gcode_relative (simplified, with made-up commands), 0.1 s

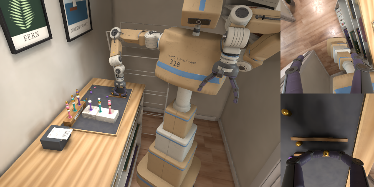R 143 -471 18, 0 0 -100, -43 90 0, 13, tips 0 -18 129, 0 11 129. L 334 236 419, 0 0 -100, 0 -100 0, 126, tips 0 75 146, 0 -74 147. Base. Camera 1030 307 806, -70 -46 -54, -57 82 4

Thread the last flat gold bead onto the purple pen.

T1 G91 G1 X15.4 Y12.4 Z13.5 A0.1 B0.0 C-2.7 S0.0
T2 G91 G1 X-0.3 Y0.3 Z0.0
